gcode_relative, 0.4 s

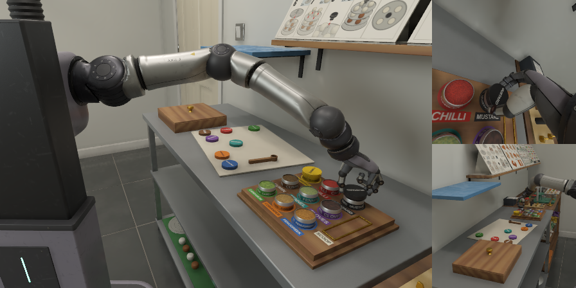R -47 -759 66, 6 -2 -100, -6 -100 2, 47, tips 13 9 104, 20 68 105, 5 69 105, -9 36 47. Base. Camera -619 -427 416, 92 1 -38, 1 -100 0

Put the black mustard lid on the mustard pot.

G91 G1 X0.0 Y-0.2 Z-10.1 A0.0 B0.0 C0.0 S31.5
M100 (thumb) 0.0 -2.1 0.7
M100 (index) 0.2 1.6 -0.2
M100 (middle) -0.2 1.5 0.1
